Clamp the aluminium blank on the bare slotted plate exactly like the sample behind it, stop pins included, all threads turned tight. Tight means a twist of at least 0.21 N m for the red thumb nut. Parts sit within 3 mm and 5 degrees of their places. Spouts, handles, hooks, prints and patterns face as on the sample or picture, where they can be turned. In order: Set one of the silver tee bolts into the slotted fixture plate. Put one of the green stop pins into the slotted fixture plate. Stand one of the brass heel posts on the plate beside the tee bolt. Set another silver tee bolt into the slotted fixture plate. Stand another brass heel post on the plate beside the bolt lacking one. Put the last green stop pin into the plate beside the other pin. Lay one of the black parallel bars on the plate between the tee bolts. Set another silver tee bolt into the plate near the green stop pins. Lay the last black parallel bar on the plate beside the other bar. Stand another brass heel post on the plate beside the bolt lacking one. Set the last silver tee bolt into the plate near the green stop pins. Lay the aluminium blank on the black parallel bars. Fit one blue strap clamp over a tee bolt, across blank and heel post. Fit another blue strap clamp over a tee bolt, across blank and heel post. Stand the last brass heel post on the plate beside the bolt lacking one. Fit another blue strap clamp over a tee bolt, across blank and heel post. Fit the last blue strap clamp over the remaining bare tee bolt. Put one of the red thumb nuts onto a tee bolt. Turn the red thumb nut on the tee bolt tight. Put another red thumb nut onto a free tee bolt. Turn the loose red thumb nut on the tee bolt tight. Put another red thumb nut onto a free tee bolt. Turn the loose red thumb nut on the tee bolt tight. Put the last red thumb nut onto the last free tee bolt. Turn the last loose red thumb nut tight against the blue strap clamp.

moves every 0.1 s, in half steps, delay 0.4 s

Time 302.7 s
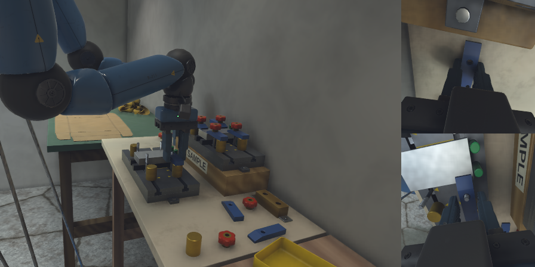C515 R487564423500600500589499545031e438515361 L485580503500600500411500454022e416507466

R511470450500518500500 L502436498
R518476417500528500500 L498414498
R522488396500534500500 L488406498
R524496387500538500500 L472412488
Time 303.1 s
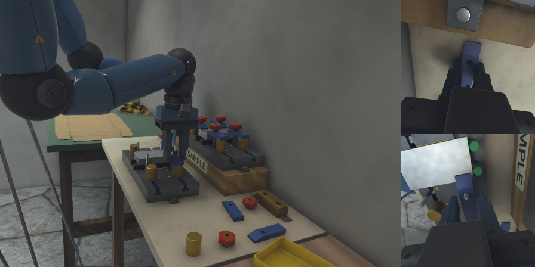C515 R487563423500600500590500544031e438515360 L485578503500600500411500454022e415508465

R524500385498540500500 L457446452
R524500385498540500500 L449482412
R526500385498538500500 L448500390500502502500
R526500385498538498500 L453500385
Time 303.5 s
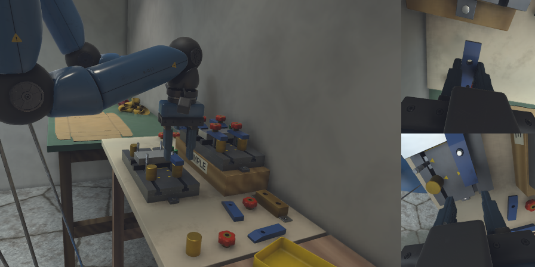C515 R491558407500600501596500527042e433516354 L485561502501600500411501454022e414508465

R525506389498538498500 L457500385
R524516398498534500500 L457502385
R517534423498526500500 L458502387498502500500
R511548452498516498500 L458502389
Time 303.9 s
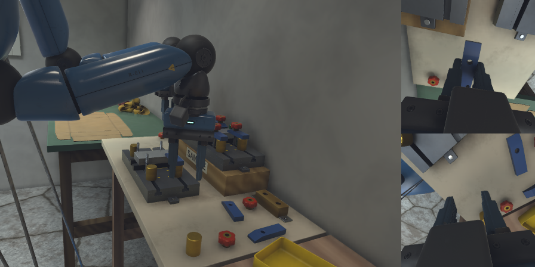C515 R496558385500600501600500501042e426516349 L476555489500600500411501454022e402513456

R507544475498508498500 L464504402
R503530490 L471508421
R500514498 L481514448
L490516471
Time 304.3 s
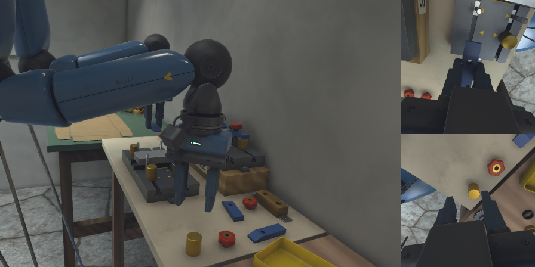C515 R502562360499600501596501472042e424516351 L466555461500600501411500455022e389516449

L496510488
R500500500
hold
R500500500
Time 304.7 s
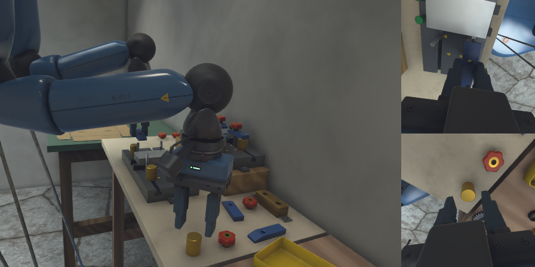C515 R502569357500600500595500469042e423516351 L459556443500600500411500455022e382516448

hold
L500502500
L500506500
L498506500
L500506500
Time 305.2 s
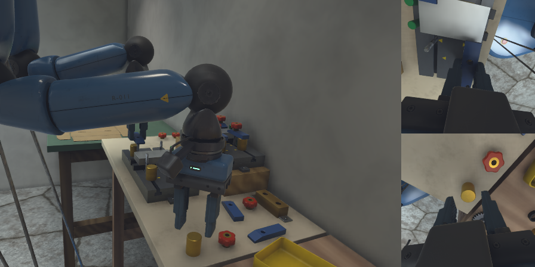C515 R502569357500600500595500469042e423516351 L459558442500600500411500455022e381516448

L500506500
L500504500
L500502500
hold
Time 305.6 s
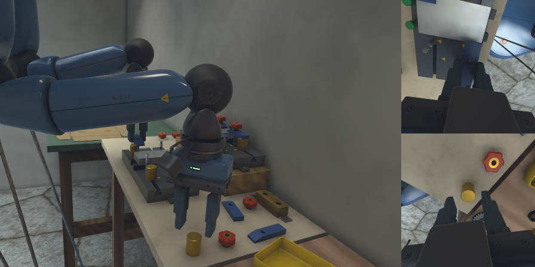C515 R502569357500600500595500469042e423516351 L459559442500600500411500455022e381516448

hold
R500508500 L500506500
R500518498 L498514500
R500528498 L498514500
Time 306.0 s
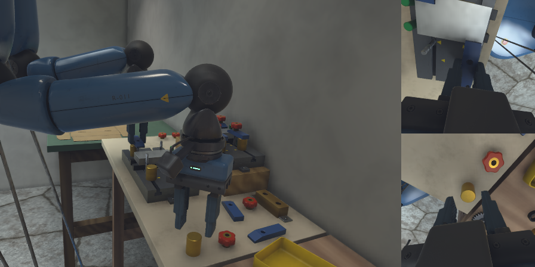C515 R502569357500600500595500469042e423516351 L459561442500600500411500455022e381516448

R500532500500502500500 L500510500
R498524500
R500514500500500500460 L500500498500500500510
R500506500500500500460 L500500500500500500509
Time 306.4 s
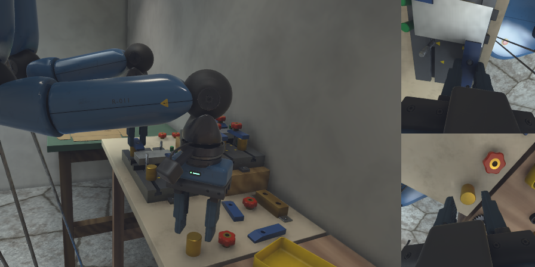C515 R503571357500600500595500469042e423516351 L459563442500600500411500455022e380516448

R500502500500500500460 L500500500
hold
R500498500500500500460
R500498500
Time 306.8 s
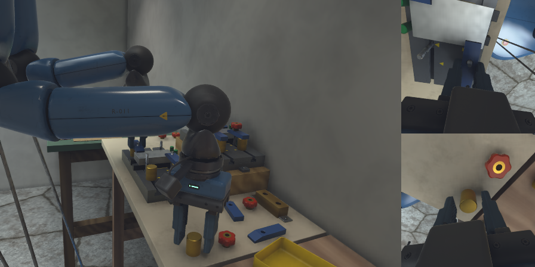C515 R503576357500600500595500468042e423516351 L459564442500600500411500455023e380516448

R500496500 L500496500
R500478500 L499482504500498500500
R500456500 L500470514500490500517
R500430500 L505472550500464500500
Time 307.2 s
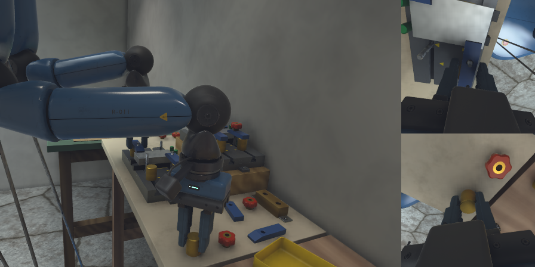C515 R502576357500600500595500468025e423516351 L459564442500600500411500455031e380516448

R499410504 L510480587500436500500
R493406523502500498500 L513490609500418500500
R487416548 L513496617502412500500
R475446582502500498500 L511500620502412500500
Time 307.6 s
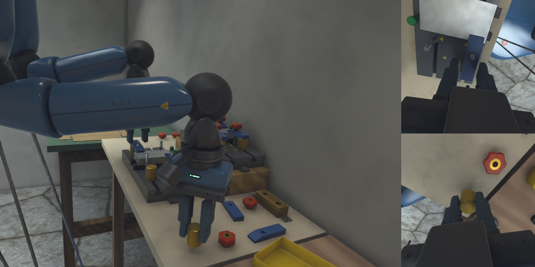C515 R502570357500600500595500468025e423516351 L459560445500600500414500449031e380516448

R469474609501500496500 L513500619502412500500
R463492620 L513500619502412500500
R461498625504500499500 L513500619500410500500
R461500625 L513500619500410500500
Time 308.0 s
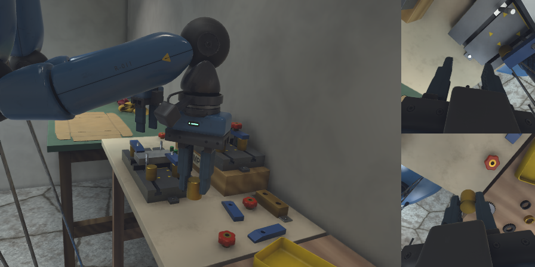C515 R501553362501600500595499468025e424516351 L461558465500600500452500412048e385516448

R463500624504500501500 L515500619502412502500
R463500624 L514510613502416502500
R461500627503500504500 L510522600502426500500
R461498625501500504500 L507542566502452500500
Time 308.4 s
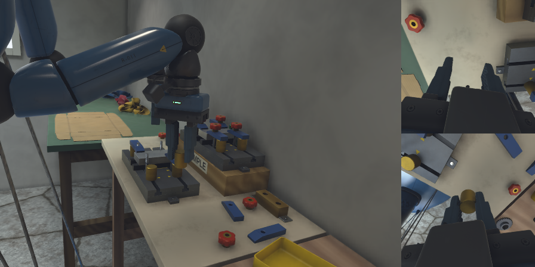C515 R492549391504600501595497468025e425516348 L464558495500600499526499403048e395515455

R461498625499500504500 L505556532502476500500
R461498625499500504500 L501548510
R461502621498500502500 L500532500
R465520608 L500516498
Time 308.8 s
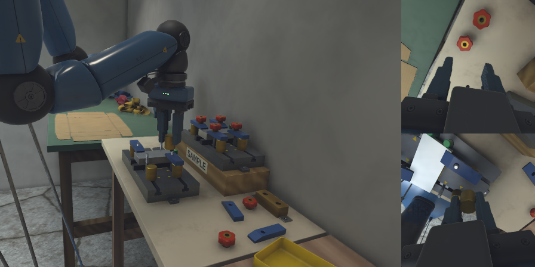C515 R483550418502600502595499468025e434516355 L467561518500600500575500434048e405511466

R472540589
R484556557
R494564527
R497554508
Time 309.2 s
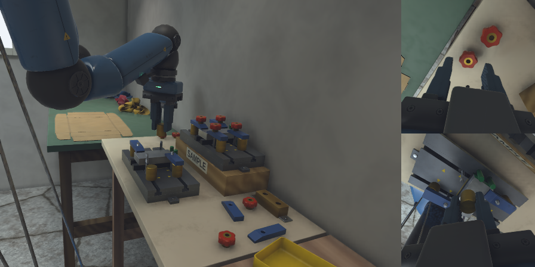C515 R475550444500600500595499468025e441513372 L467571520500600500579500439048e406510468

R500536500
R500518500
hold
hold
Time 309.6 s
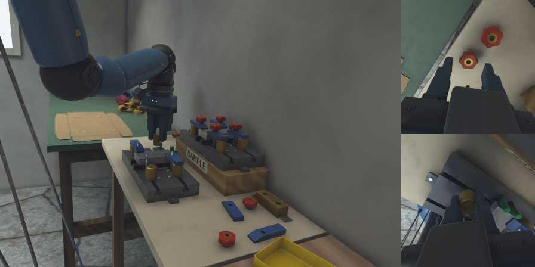C515 R471561454500600500595500468025e442511380 L467571520500600500579500439048e406510468

hold
R500502498
R500506498
R500508498
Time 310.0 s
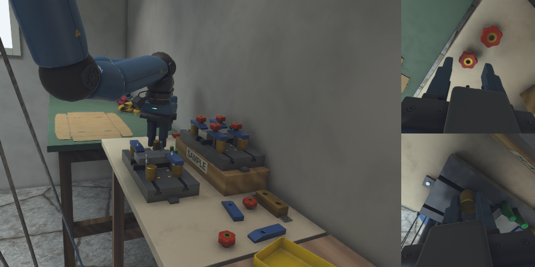C515 R471567455500600500595500468025e442511380 L467571520500600500579500439048e406510468

R500506500500498500510
hold
R500500500500500500500
hold
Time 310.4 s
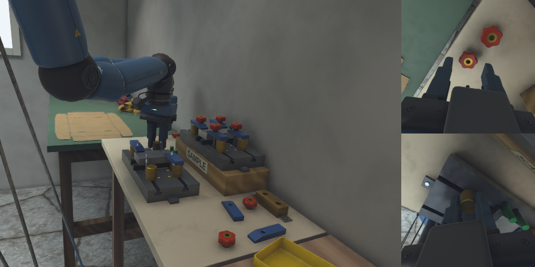C515 R471568454500600500595500468025e442511380 L467571520500600500579500439048e406510468

R500496500
R500482500
R504462497
R518440481500506500500
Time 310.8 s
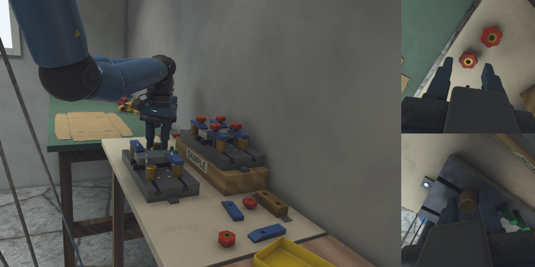C515 R471568455500600500595500469035e442511380 L467571520500600500579500439048e406510468

R537428462500512500503
R560450441500516500500
R580478422498520500500
R589494413498524500500 L500500500
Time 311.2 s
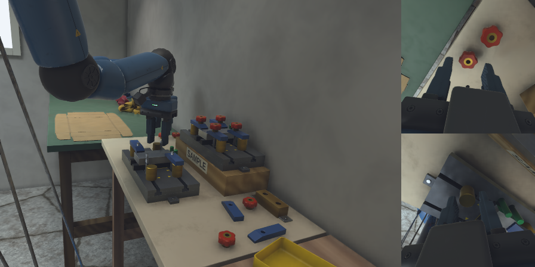C515 R472562454500600500595500468035e442511380 L467571520500600500579500439048e406510468

R589500415500526500500
R587502415500526500500
R589500415498524500500
R589500415498524500500
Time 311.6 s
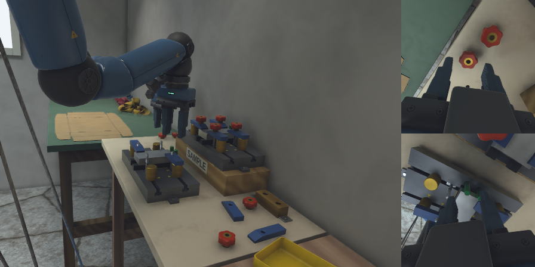C515 R487553440500600500589500455038e445512375 L467571520500600500579500439048e406510468

R591500414500524498500
R591500412500524498500
R586500411498524498500
R580500406498526498500
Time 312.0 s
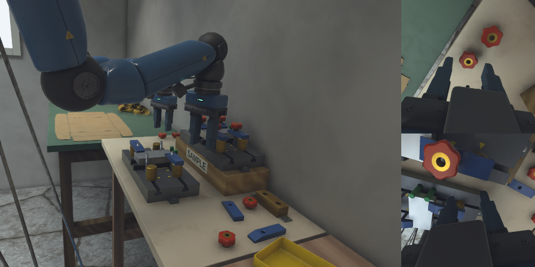C515 R504553424499600500581501441038e449512369 L467571520500600500579500439048e406510468

R571502401498526500500
R556504395500524500500
R541510393500522498500
R526532411498518498500
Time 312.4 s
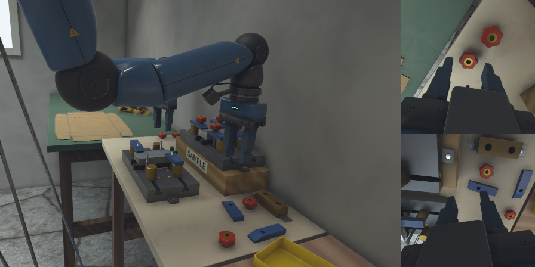C515 R524553405500600501569501427038e456511366 L467571520500600500579500439048e406510468

R515556437498514500500
R507566467
R502564488
R500550498
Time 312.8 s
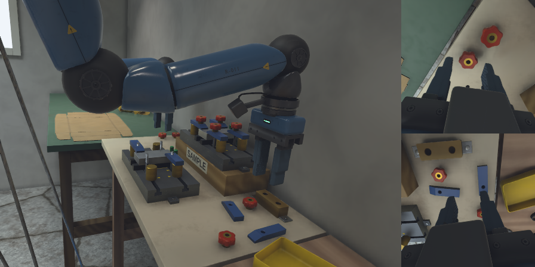C515 R537555380500600501553501415038e461510360 L467571520500600500579500439048e406510468

R500532500500502498500
R500516500
hold
hold
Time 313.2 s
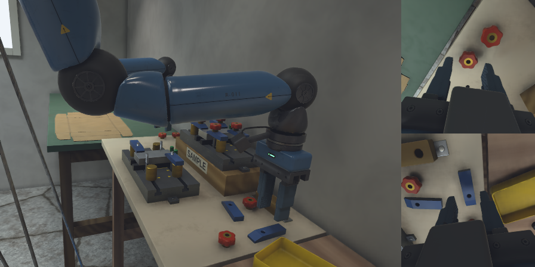C515 R539569374499600500549500413038e461511358 L467571520500600500579500439048e406510468

hold
R498516500
R498532500500498500500
R498534500
R500526500500500500462
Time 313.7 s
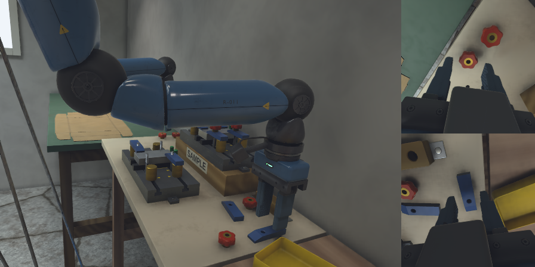C515 R539572374500600500548500412038e460511358 L467571520500600500579500439048e406510468

R500514500
hold
hold
hold
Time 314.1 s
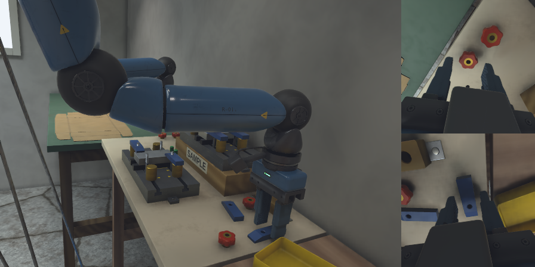C515 R538578374500600500549500413038e461511358 L467571520500600500579500439048e406510468

hold
hold
hold
R500496498
